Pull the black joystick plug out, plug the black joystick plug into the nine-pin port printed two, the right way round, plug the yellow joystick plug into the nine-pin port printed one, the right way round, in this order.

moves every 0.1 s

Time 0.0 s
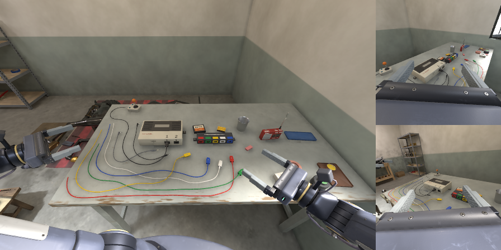C542 R554603323435507576576501565110e578537233 L398598345578510562562509422110e401551262

R501500499 L501499499500500500493
L502501500498499501500
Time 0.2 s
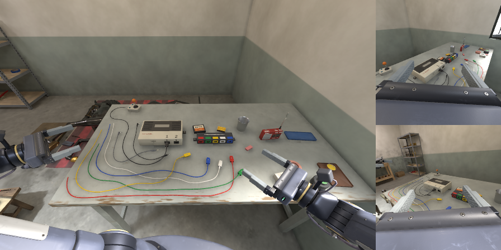C542 R554603323435507576576501565110e578537233 L399598345578510562562508422110e401551262

L505504502496497501486
L509508505492495503500
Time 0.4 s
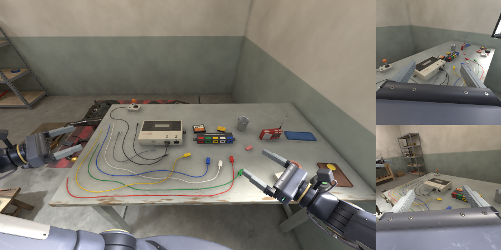C542 R554603323435507576576501565110e578537233 L400600346576513564564506423097e402550263

L512511506489493504486
L516514507487491506500
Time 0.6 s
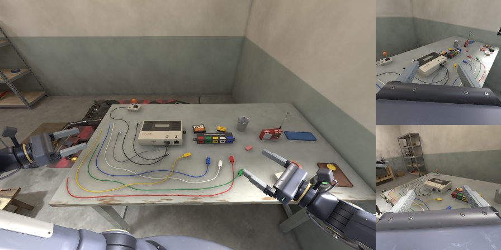C542 R554603323435507576576501565110e578537233 L402602348572522566568502426089e406547263

L517515508486490507494
L519517509485490508500
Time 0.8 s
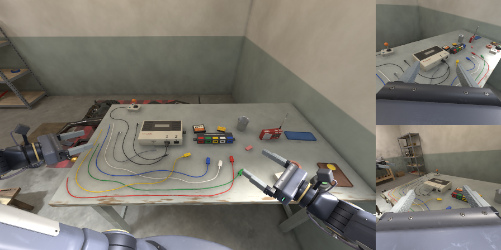C542 R554603323435507576576501565110e578537233 L406606350565532569573498431083e412544264

L519518509486490509493
L522520510486489509500
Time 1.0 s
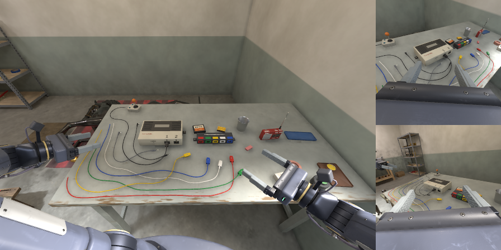C542 R554603323435507576576501565110e578537233 L410610352558543569578496437076e419540265

L526521512486489509493
L531524513488489508500
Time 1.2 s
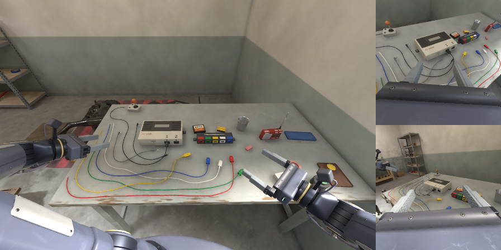C542 R554603323435507576576501565110e578537233 L415614355550553569583495444069e425538266

L536527515489489507493
L540528516490489505500
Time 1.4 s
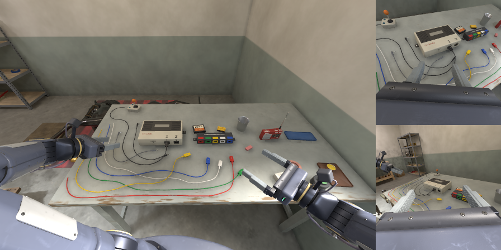C542 R554603323435507576576501565110e578537233 L423620358542560568587495451062e429536266

L540528517492489502493
L541529517493490500500
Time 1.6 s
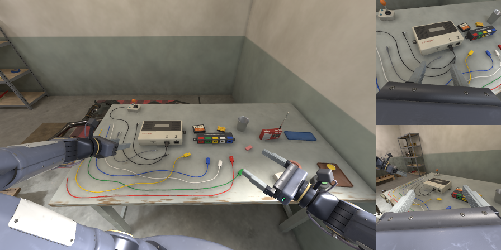C542 R554603323435507576576501565110e578537233 L431626362536564568591494458055e428537265

L541529517494490499494
L536525515495492499500
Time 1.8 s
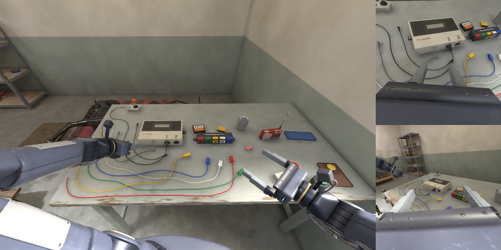C542 R554603323435507576576501565110e578537233 L440633365532567567593491465049e420540267

L526518511497494500500
L521514509498495500500
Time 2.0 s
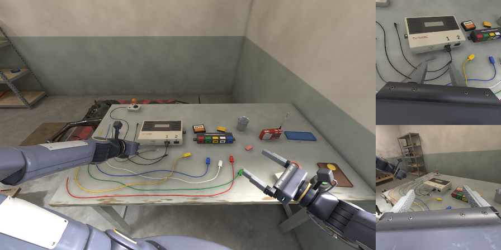C542 R554603323435507576576501565110e578537233 L445636367529568567594491468049e415543271

R500499499 L520514508498495500500
L520514509497495500493
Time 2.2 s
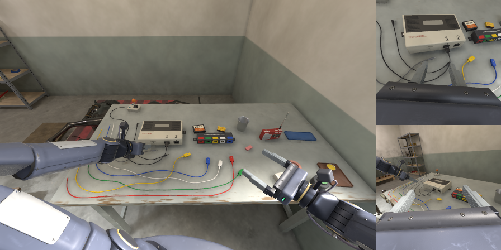C542 R554603323435507576576501565110e578537233 L449639369527569567595490472043e414544276

L519515509497494501500
L519515510498494501500e513502529
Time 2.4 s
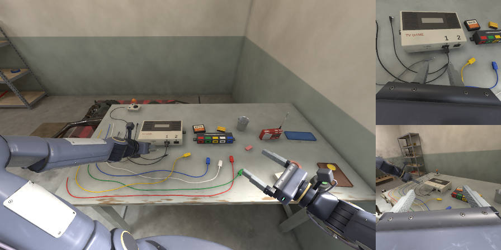C542 R554603323435507576576501565110e578537233 L453642371523571566597490477042e416544281

L519516508498494501500e512504529
L521517510498493502500e512507533
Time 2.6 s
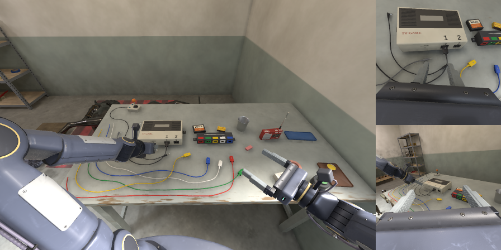C542 R554603323435507576576501565110e578537233 L457646374520572566598490481042e418545287

L525523513497491504500
L526527514497489505500
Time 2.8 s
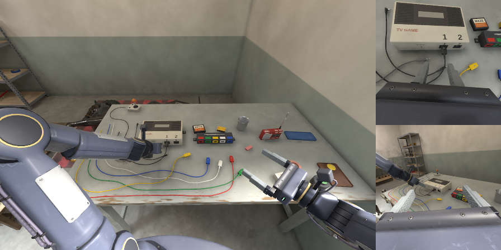C542 R554603323435507576576501565110e578537233 L462651377513574566599493488042e421547296

L523526513498489506500
L518520509500491505500
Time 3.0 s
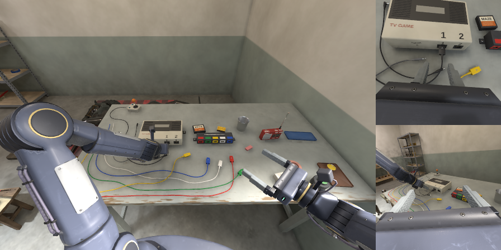C542 R554603323435507576576501565110e578537233 L466657379505575566600497496042e425551305

L513514507501493504500
L507508504501495503500
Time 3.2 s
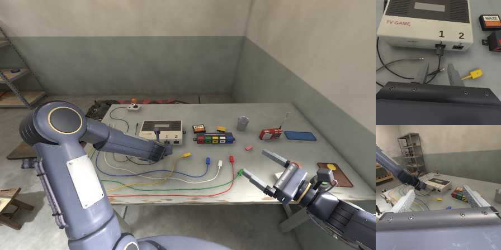C542 R554603323435507576576501565110e578537233 L469659381500575566600500500042e428555311

L503504502
hold
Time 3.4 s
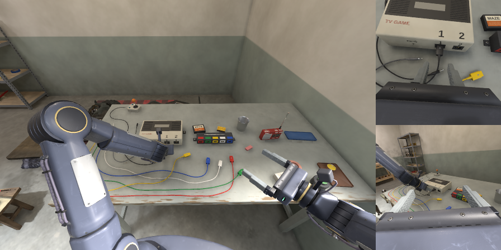C542 R554603322435507576576501565110e578537233 L469660381498575566600501502042e429556313

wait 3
L500499499
hold
L499498498
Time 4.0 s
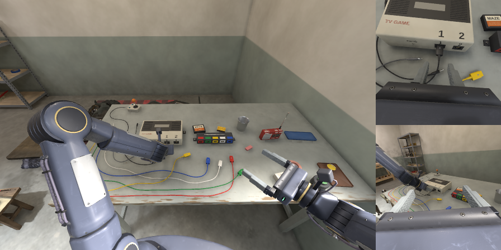C542 R554603323435507576576501565110e578537233 L469660381499575566600500502042e429556313

hold
L500499499
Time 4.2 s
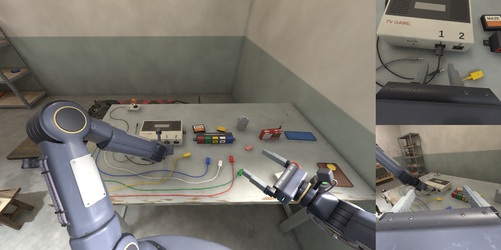C542 R554603323435507576576501565110e578537233 L469660381499575566600500502042e429555313

hold
L500500500
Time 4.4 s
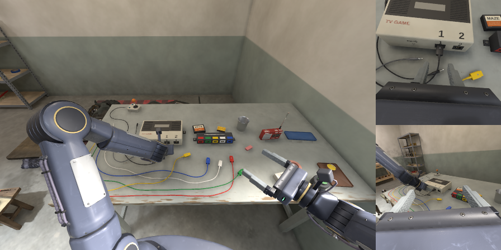C542 R554603323435507576576501565110e578537233 L469660381499575566600500502042e429555313

L500503506
L500506513500500499497
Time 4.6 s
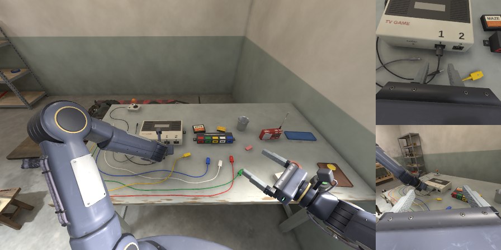C542 R554603323435507576576501565110e578537233 L469660382499575566600500502042e429556314

L501510519
L501513523
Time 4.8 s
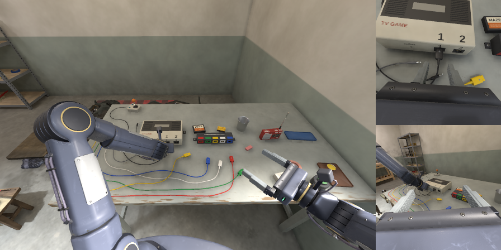C542 R554603323435507576576501565110e578537233 L469662386499575566600500502039e430558317

L501514522500501500500
L500513518
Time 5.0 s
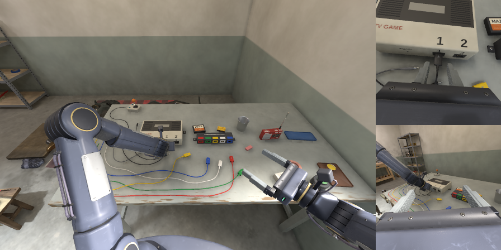C542 R554603323435507576576501565110e578537233 L470666391499575566600500501039e430562320

L500510512
L500508508
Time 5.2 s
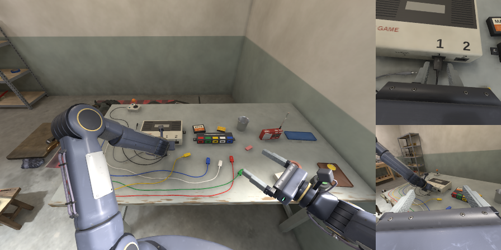C542 R554603322435507576576501565110e578537233 L470668394500575566600500501039e431564323

L500504504500500500497
hold
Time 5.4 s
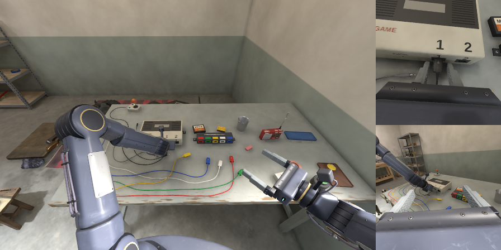C542 R554603322435507576576501565110e578537233 L470669395500575566600500501039e431565324

hold
L500499499500500500461
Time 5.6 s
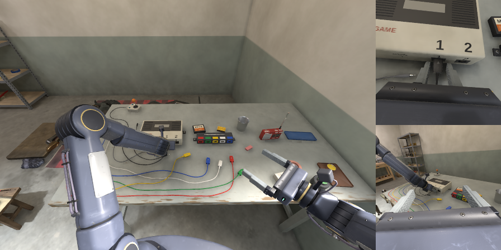C542 R554603322435507576576501565110e578537233 L470669395500575566600500501036e431565324

hold
hold
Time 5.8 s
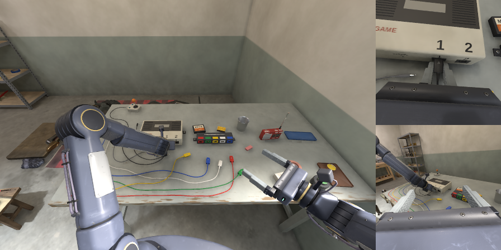C542 R554603322435507576576501565110e578537233 L470669395499575566600500501020e431565324

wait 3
L501499497
L501499494
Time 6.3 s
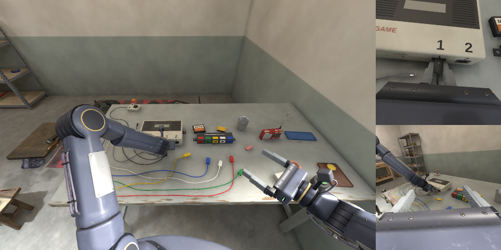C542 R554603322435507576576501565110e578537233 L470669395499575566600500501019e431565324

L501499491
L501498488
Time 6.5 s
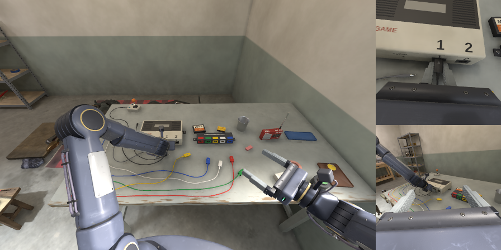C542 R554603322435507576576501565110e578537232 L469669394499575566600500501019e431565323

L501498484
L502498483
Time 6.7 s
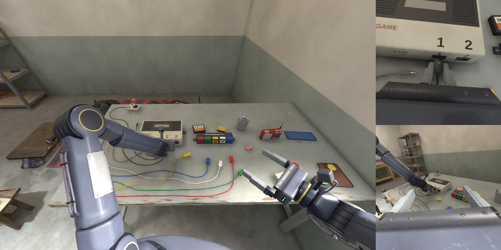C542 R554603322435507576576501565110e578537232 L470669392500575566600500501019e430565322

L505499486
L511501490
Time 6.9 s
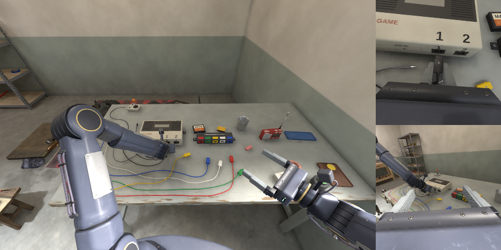C542 R554603322435507576576501565110e578537233 L471669389500575566600500501019e430564322

L520501493
L526500497
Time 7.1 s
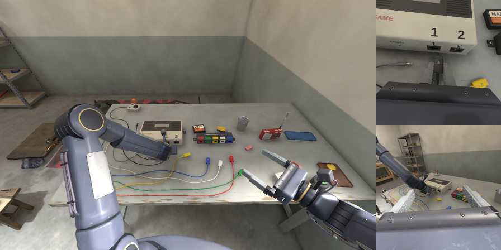C542 R554603323435507576576501565110e578537233 L474669388500575566600500501019e432565323

L524499502500501500500
L520499506
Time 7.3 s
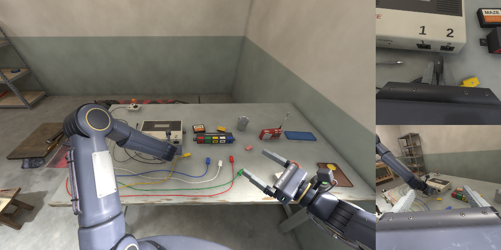C542 R554603323435507576576501565110e578537233 L480669388500575566600500500019e435565325

L513499508
L507499508
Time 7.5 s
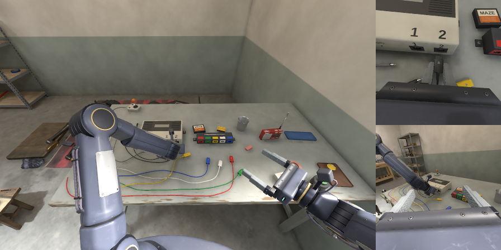C542 R554603323435507576576501565110e578537233 L483669390500575566600500500019e438566326

L502499505
hold
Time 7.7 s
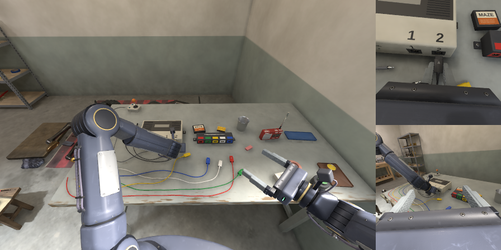C542 R554603322435507576576501565110e578537233 L484669391500575566600500500019e438567327

hold
hold
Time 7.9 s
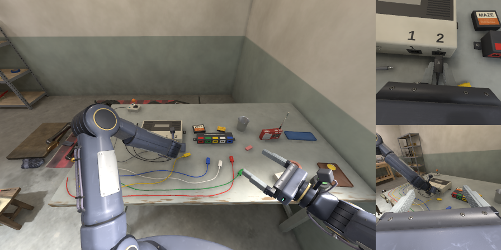C542 R554603322435507576576501565110e578537233 L483669391500575566600500500019e438567327

L500499501
L500499503500499500500
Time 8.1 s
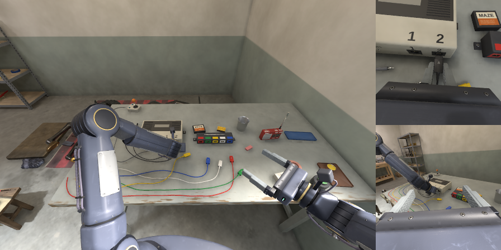C542 R554603322435507576576501565110e578537233 L483669392500575566600500500019e438567327

L500500504
L499500504
